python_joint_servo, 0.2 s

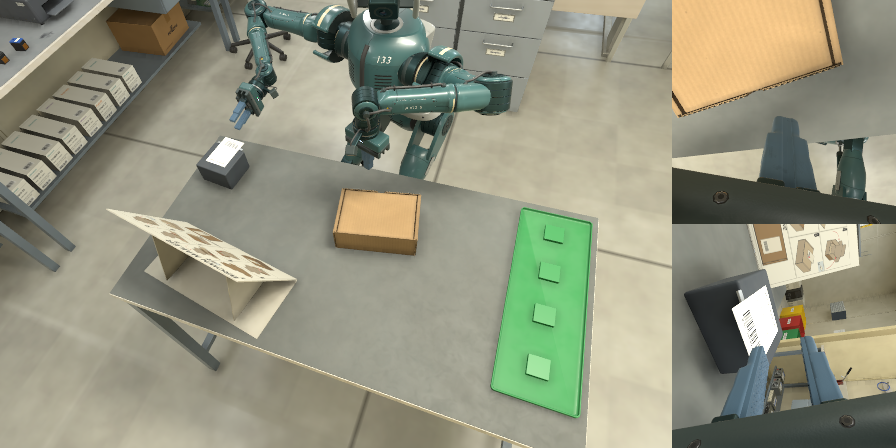R joints 97 82 -108 135 -1 -39 1, 501 -254 124, 95 24 -19, 18 4 98, 30. L joints 137 48 -119 102 121 -93 47, 424 241 181, 0 1 -100, 0 -100 -1, 0. Torso joints 254. Base. Camera 1017 753 1059, -37 -43 -83, -66 75 -9
right.servo_j([1.693, 1.426, -1.891, 2.364, -0.015, -0.686, 0.012])
right.gripper.move(0.030)
left.servo_j([2.399, 0.833, -2.076, 1.782, 2.106, -1.620, 0.816])
left.gripper.move(0.000)
torso.move(0.254)
base.move(0.000, 0.000, 0.000)

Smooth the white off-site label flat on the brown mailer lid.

right.servo_j([1.420, 1.385, -1.818, 2.305, -0.469, -0.737, 0.308])
left.servo_j([2.395, 0.835, -2.073, 1.784, 2.103, -1.620, 0.817])
torso.move(0.255)
